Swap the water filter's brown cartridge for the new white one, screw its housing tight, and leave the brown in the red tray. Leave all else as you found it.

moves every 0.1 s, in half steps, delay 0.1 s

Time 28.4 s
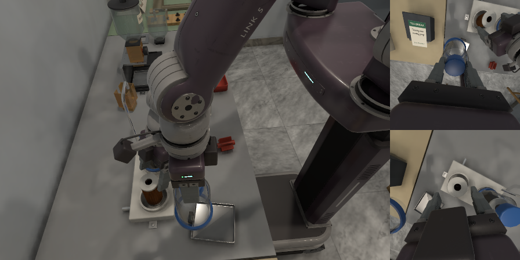C550 R464642331474594478435500576074e520543378 L492605303500600500496500600046e537496318

hold
hold
R493510502
R483524501500502500500
R479540497
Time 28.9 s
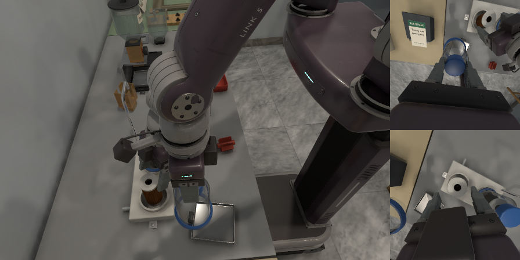C550 R463643331474594478435500576074e520545378 L492606303500600500497500600046e537496318

R480552492
R487548491
R493534493 L503496503
R497516497
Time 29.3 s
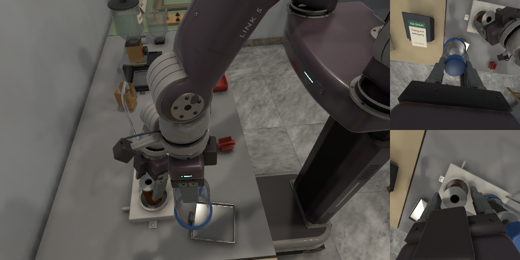C550 R459653329474594479436500577074e518559378 L492606303500600500497500600046e537496318

hold
hold
hold
hold
R503498503499500501460
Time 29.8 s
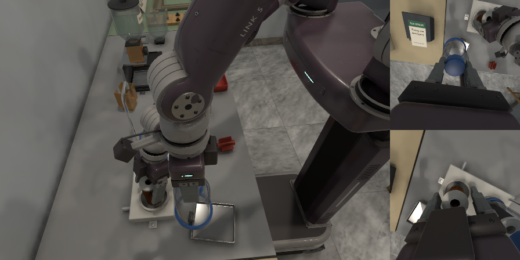C550 R458656328474594478436500577074e518563378 L492605303500600500497500600046e537496318

R503498503499500501460
R501498501500500500460
R501498501500500500490
R501498501500500500490
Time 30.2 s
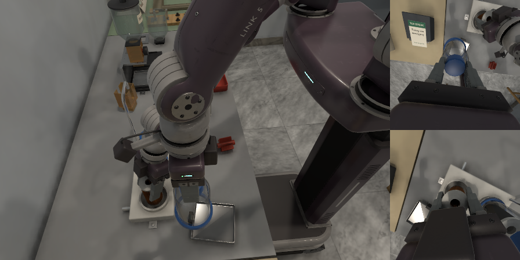C550 R458656328474594478436500577052e518563378 L492605303500600500497500600046e537496318

R503498503500500500490
hold
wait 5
R506496505
hold
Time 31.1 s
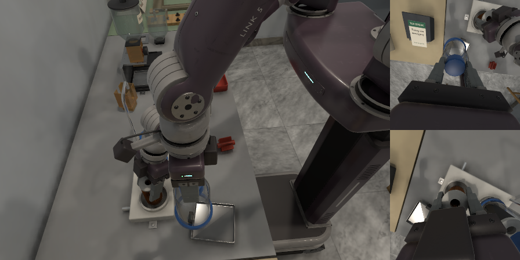C550 R458656328473594478436500577052e518563378 L492605303500600500497500600046e537496318

hold
R503478503
R504458504
R506428505
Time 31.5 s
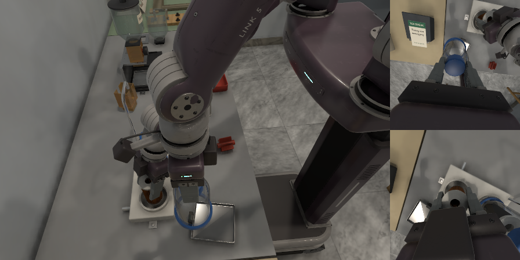C550 R458653329473594478436500577052e518561378 L492606303501600500497500600046e537496318

R510406510
R519400521
R534412537501502499500
R550436555
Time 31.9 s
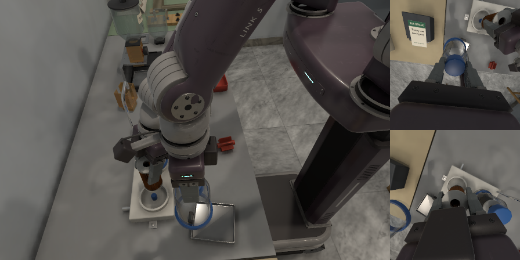C550 R461635332473594478436500577052e519541379 L492606303501600500497500600046e537496318

R562462571501504499500
R567482584501506499500
R567494592501506499500
R562498598501508499500
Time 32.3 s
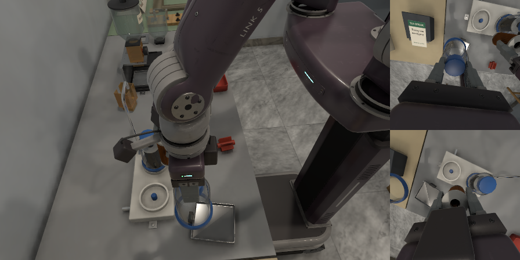C550 R474628347472594479439500579052e525522385 L492605303501600500497500600046e537496318

R556498601501512499500
R548500604501514499500
R539500608501516499500e496470543 Le500502500
R532500612501520499500
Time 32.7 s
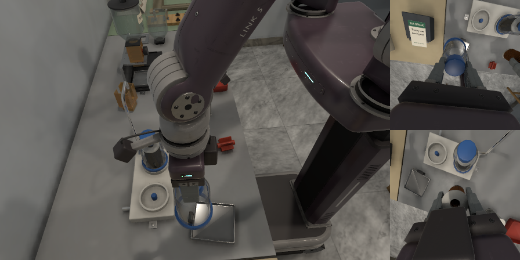C550 R485628368471594481446500584052e528512394 L492605303501600500497500600046e537496318

R525498614500524500500
R523500617500526500500
R523500617503528500500
R523498617503532500500
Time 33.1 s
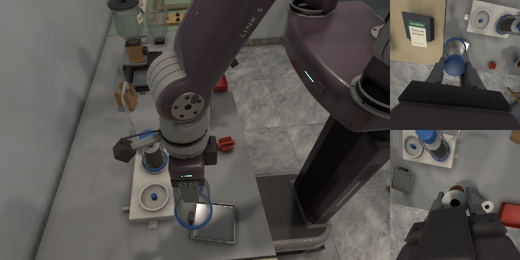C550 R491628391469594486461501592052e527507405 L492605303500600500497500600046e537496318

R521498615503534500500
R521500615503536500500
R521500615501536501500
R521498612501538501500
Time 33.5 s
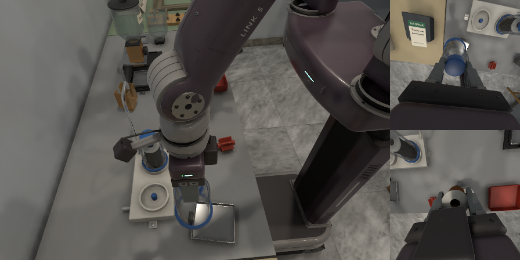C550 R495628415466594494484501599052e526505418 L492605304500600500497500600046e537496318

R522498611503540500500
R522498608503538500500
R522500605501538499500
R522500605501540499500
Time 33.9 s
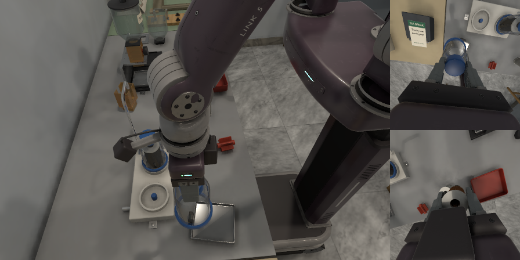C550 R499628438466594503512501599052e527505433 L492605304500600500497500600046e537496318

R522500605503540500500
R522508605503538500500
R522520603503538500500
R519534588501532501500
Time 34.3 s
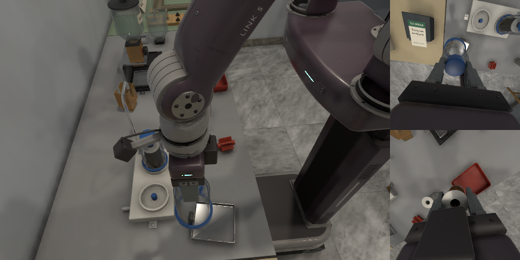C550 R503629458468594511536501593052e530506448 L492605304500600500497500600046e537496318

R517548570501524501500
R513568550501518499500
R510582536501514499500
R505570521
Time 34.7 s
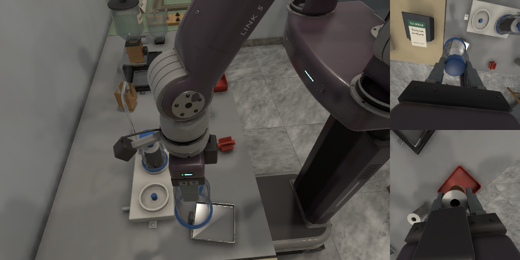C550 R507642474471594517554501584052e528516460 L492605304500600500496500600046e537496318

R503546508
R504522501
hold
hold
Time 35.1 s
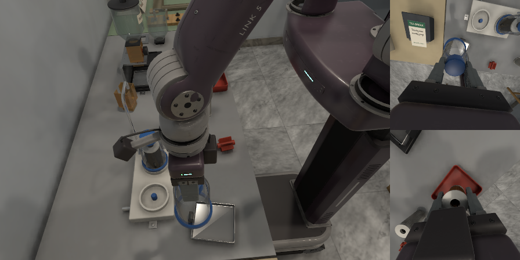C550 R507651476472594518555500583052e525527464 L492605304500600500497500600046e537496318

hold
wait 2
R501498499
R500498497
hold
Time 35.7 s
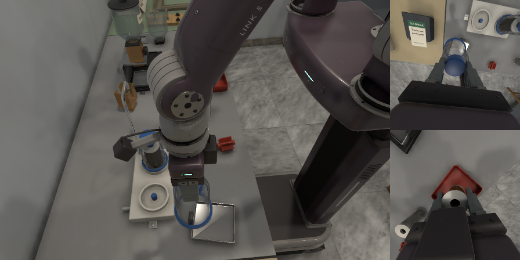C550 R507651476472594518555500583052e525527464 L492605304500600500497500600046e537496318

hold
hold
R503512500
R503526500
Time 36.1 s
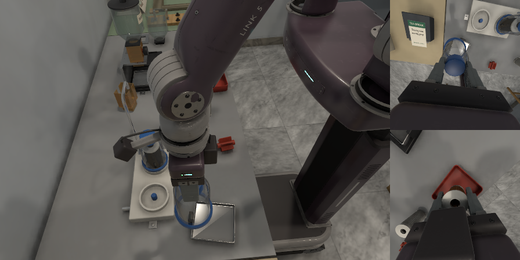C550 R507652476472594519555500583052e524528464 L492605304500600500497500600046e537496318

R503540500
R501544499
R501536499
R504522498
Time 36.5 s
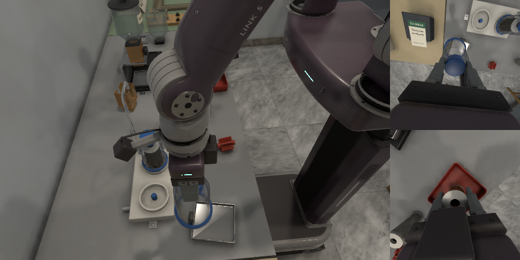C550 R507661476472594518555500583052e522536465 L492605304500600500497500600046e537496318

R504508498
R503500500501500501524
hold
R500500500
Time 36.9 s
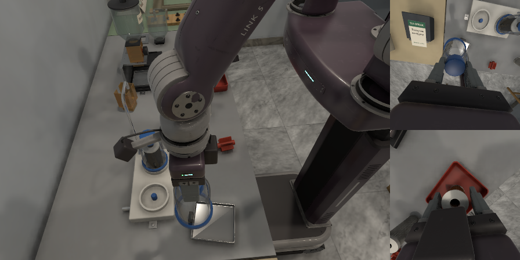C550 R507663476471594519555500583069e522539466 L493605304500600500497500600046e537496318

hold
hold
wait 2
R507482496
R512464492
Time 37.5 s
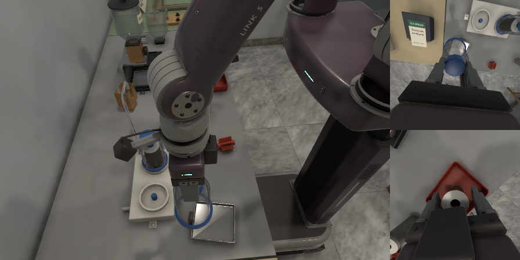C550 R507663476471594519555500583076e522539466 L492605304500600500497500600046e537496318

R519438485
R523424475500498500500
R518434457499490499500
R506458438499480499500
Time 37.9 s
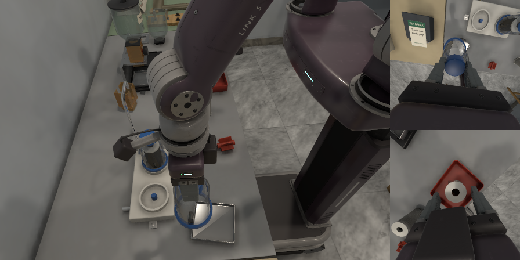C550 R510651473471594519555500584076e525527463 L492605304501600500497500600046e537496318

R494480418500472500500
R487492403500464500500
R485498399500460500500e468502426 Le500502500
R487498403499460501500
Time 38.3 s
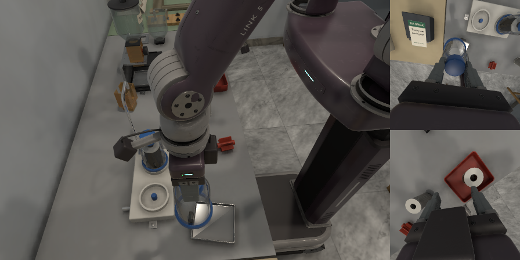C550 R509645456468594513538499593076e522522450 L492605304500600500496500600046e537496318

R489498403497462500500
R490500406497462500500
R487502414497464500500
R489506427497470500500
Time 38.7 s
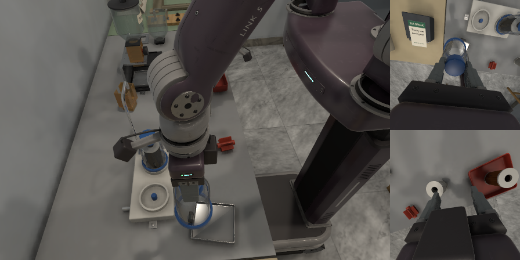C550 R506645435466594504510499599076e518522434 L492605304500600500497500600046e537496318

R488512451499480501500
R490518472499488501500
R495512490
hold
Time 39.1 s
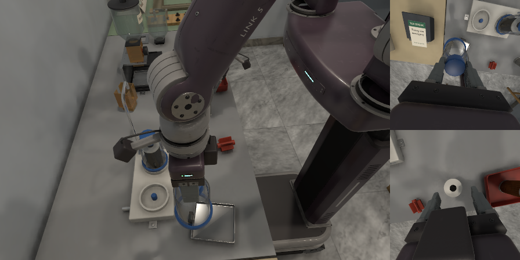C550 R504648424466594499495500600076e516525424 L492605303500600500497500600046e537496318

R503498500
hold
hold
hold
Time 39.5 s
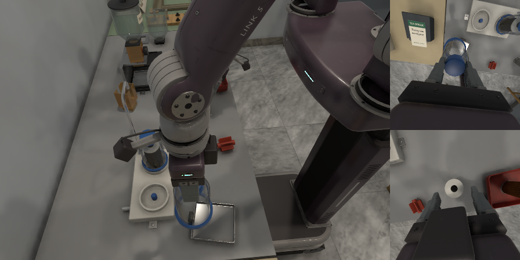C550 R504648424466594498494500600076e516525424 L492605304500600500497500600046e537496318

R497514500
R490530499
R486548498
R483556498500498500500
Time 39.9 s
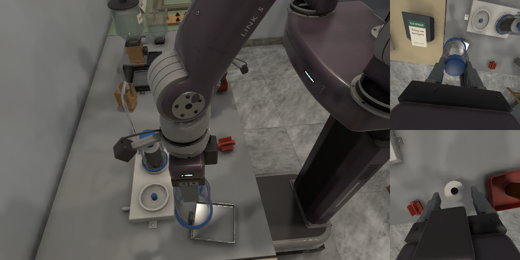C550 R502652424466594498494500600076e515529424 L492605304500600500497500600046e537496318

R486548498
R490534499
R497518500
hold
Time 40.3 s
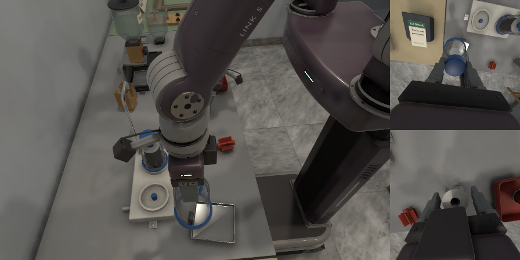C550 R499663423466594498493500600076e511539424 L492605304500600500497500600046e537496318

hold
R500498500500500500460
R500498500500500500460
R501500501500500500460
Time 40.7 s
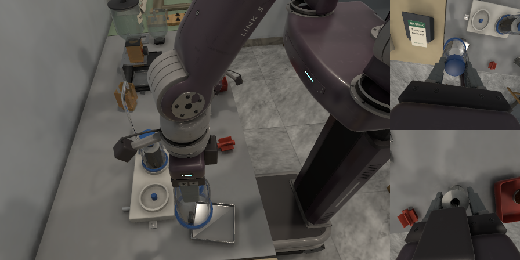C550 R498663423466594498493500600052e511540424 L492605304500600500497500600046e537496318

R503500500500500500490
R503500500500500500490
R501500501500500500490
hold
hold
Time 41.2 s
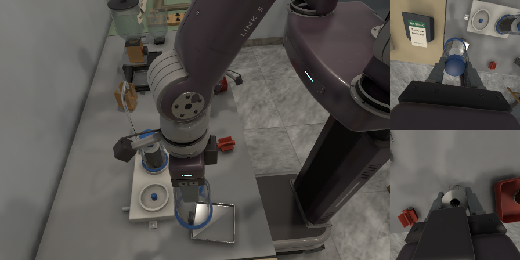C550 R499663423466594497493500600052e511540424 L492605304500600500497500600046e537496318

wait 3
R501482501
R503460500
R501430496500498500500
R500408492500496500500
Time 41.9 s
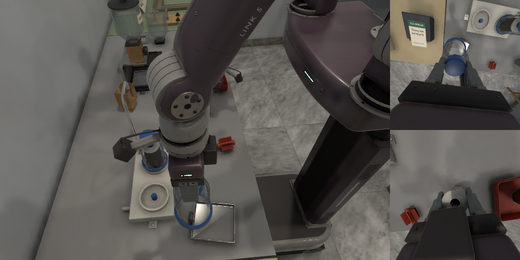C550 R499659423466594498493500600052e512536424 L492605304501600500497500600046e537496318

R495400473500490500500
R490404452500484500500
R485426426500476500500
R481450406499470499500
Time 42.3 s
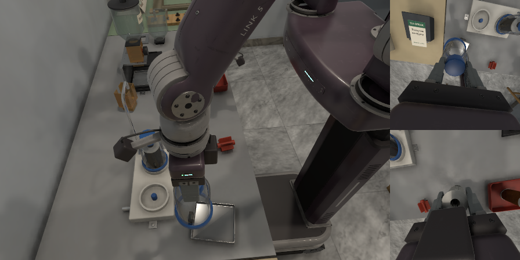C550 R497639417466594496486500599051e520515420 L493605304501600500496500600046e537496318

R476470393499468499500
R475486389497468500500
R477494386497468500500
R477498386497470500500
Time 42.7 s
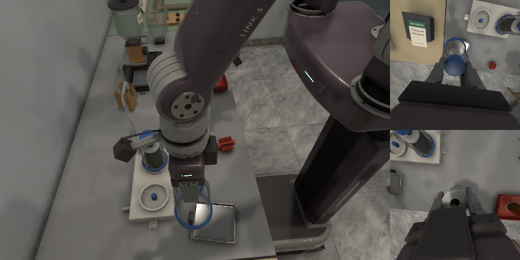C550 R492632396468594489465499594051e525510407 L492605304500600500497500600046e537496318

R475498389499474501500
R472498389499478501500
R468496391497480500500
R462496391497482500500
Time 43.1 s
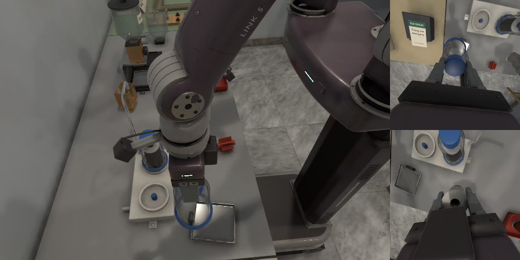C550 R487632372471594483448500585052e526513396 L492605303500600500497500600046e537496318

R455498395499486501500
R450498399499488501500
R440498403499492501500
R433498410497494500500
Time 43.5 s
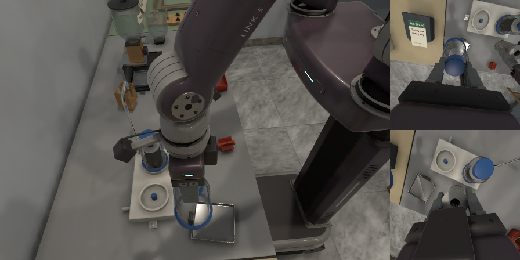C550 R477632350473594480439500579052e525521386 L492605303500600500497500600046e537496318

R433508422
R438524434497496503500
R454546452
R471562470
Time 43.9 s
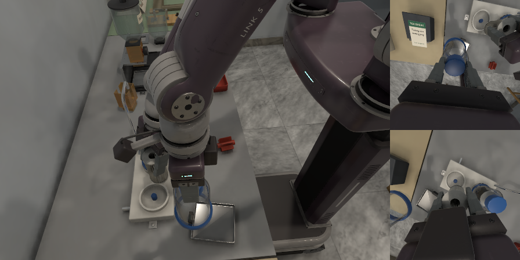C550 R462635333475594479436500577052e520537379 L492605303500600500497500600046e537496319

R484558485
R496544496
R500522500
R501506501
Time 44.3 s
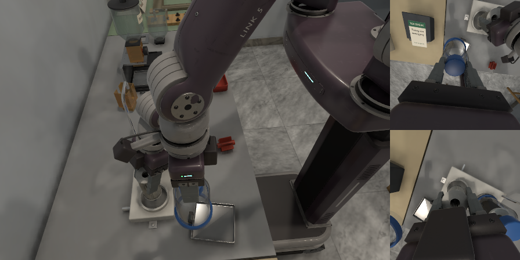C550 R458647328474594479436500577052e518553378 L492605303500600500497500600046e537496319

hold
hold
hold
hold
R503496506
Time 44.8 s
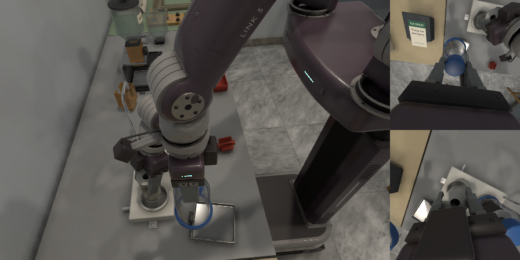C550 R458648328473594478436500577052e518554377 L492605303500600500497500600046e537496318

hold
hold
hold
R503506503
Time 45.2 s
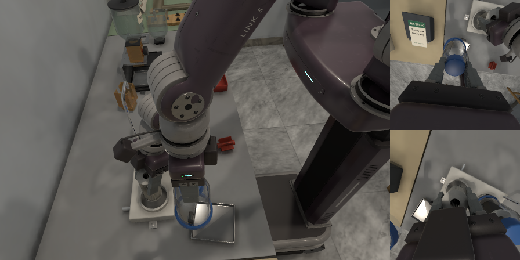C550 R458648329474594478436500577052e518554378 L492605303500600500497500600046e537496318

R503518503
R503524500
R501524499
R501524501
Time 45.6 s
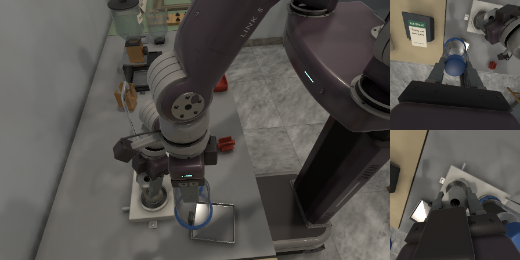C550 R458651329474594478436500577052e518558378 L492605303500600500497500600046e537496318

R503520503
R503510503
hold
hold
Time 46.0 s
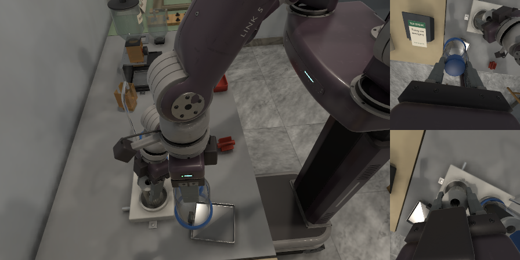C550 R458655328473594478436500577052e518562378 L492605303500600500497500600046e537496318

R503500503500500500522
hold
hold
hold
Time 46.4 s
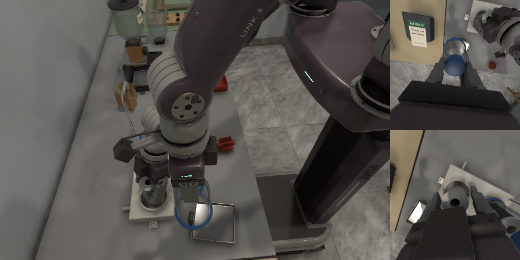C550 R458656328474594478436500577073e518563378 L492606303500600500497500600046e537496318

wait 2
R506484505
R510466510
R519440515
R529422524
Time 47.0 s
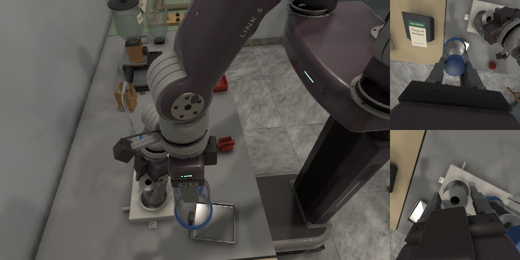C550 R459653329473594478436500577074e518558378 L492605303501600500497500600046e537496318

R542420537
R554436548
R567452557
R576464565 L499496504
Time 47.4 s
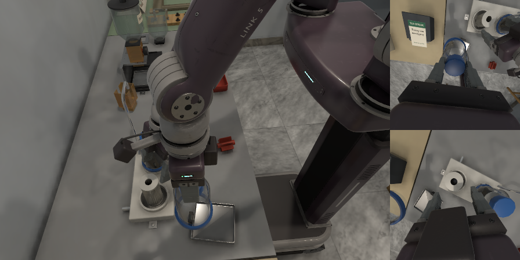C550 R467638336473594478436500577074e521534380 L492605303501600500497500600046e537496318

R579470568 L489496512500504500500
R579472568e525432523 L477498525500508500500e492506503
R575474567 L453498544499514501500
R570476563 L431496559499520501500
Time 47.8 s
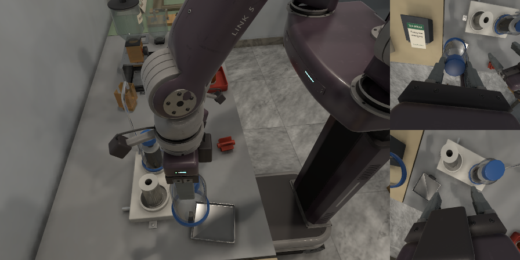C550 R483631349473594477436500577074e528517386 L490605306501600500499500600046e536497320

R556482549 L422496569500522500500
R535488530 L420496571501520501500
R519494515 L422498567500520503500
L430504561500518503500
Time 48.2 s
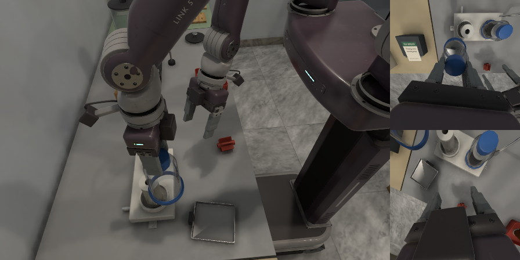C550 R494627359473594478436500577074e533509390 L474605319501600500514500599046e527503327

L449520546501512501500
L470540529501506501500
L486564515
L497584506
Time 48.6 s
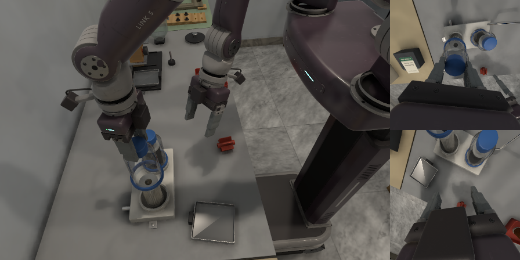C550 R495627360474594478436500577074e533509390 L462610329501600500523500597046e519513331

L501592501
L503588500
L503568500
L503544500
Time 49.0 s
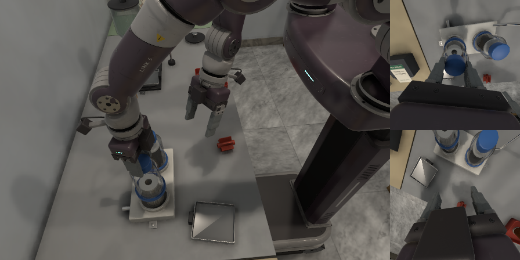C550 R495627360474594478436500577074e533509390 L461629329501600500524500597046e513525332

L504520501
hold
hold
hold
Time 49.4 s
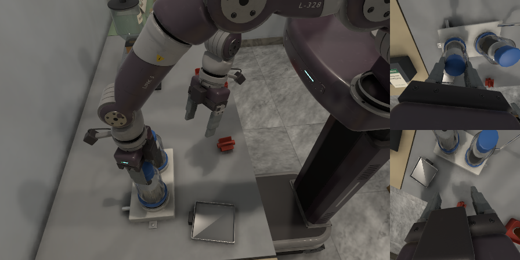C550 R495627360474594478436500577074e533509390 L461636329501600500524500597046e512530332

hold
hold
R503498500
hold
hold
R503498500
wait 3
L501498501
L501502501
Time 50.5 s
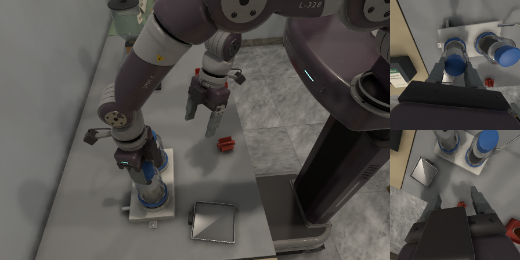C550 R495627360474594478436500577074e533509390 L461636329501600500524500597046e512530332

L503506503
L503508503
L501508501
hold
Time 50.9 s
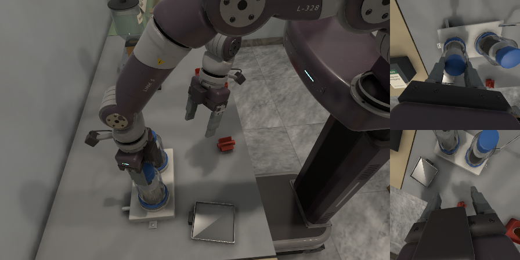C550 R495627360474594478436500577074e533509390 L461637329501600500523500597047e511531332

hold
hold
L504502501500546500500
L504502501500592500500
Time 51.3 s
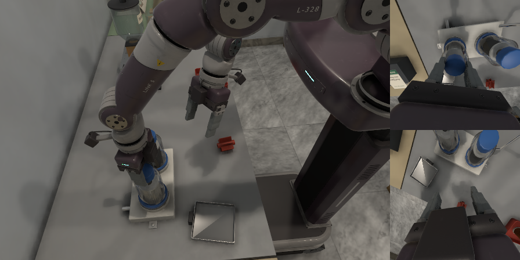C550 R495627360474594478436500577074e533509390 L461637329501600500528500596046e511531331

L504502501500608500500
L504502501500610500500
L504502501500610500500
L504502501499610501500
